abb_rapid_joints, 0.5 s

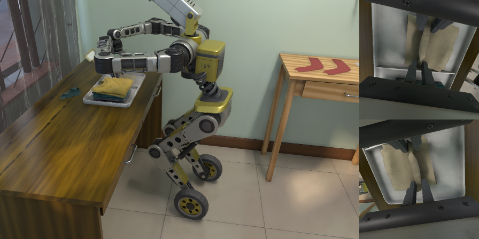R joints 91 11 -91 78 104 -88 -36, 438 21 794, -19 11 -98, 96 23 -16, 14. L joints 90 37 -89 100 101 -86 -15, 419 105 793, -13 -15 -98, -97 -19 16, 14. Torso joints 241. Base. Camera -402 1469 1484, 27 -82 -51, -94 -34 5
T_ROB_R: MoveAbsJ [91.2,11.1,-91.1,78.2,103.8,-87.6,-36.0], vmax, fine, tool0;
T_ROB_R: g_MoveTo 14.3;
T_ROB_L: MoveAbsJ [89.9,36.9,-89.4,100.3,100.9,-86.1,-15.5], vmax, fine, tool0;
T_ROB_L: g_MoveTo 13.6;
Set_torso [241.1];
Set_base [0.0,0.0,0.0];

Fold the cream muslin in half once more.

T_ROB_R: MoveAbsJ [93.4,15.6,-91.0,89.5,97.8,-82.3,-28.6], vmax, fine, tool0;
T_ROB_L: MoveAbsJ [92.6,38.8,-89.6,109.0,94.0,-84.3,-7.9], vmax, fine, tool0;
Set_base [-0.1,0.0,0.0];
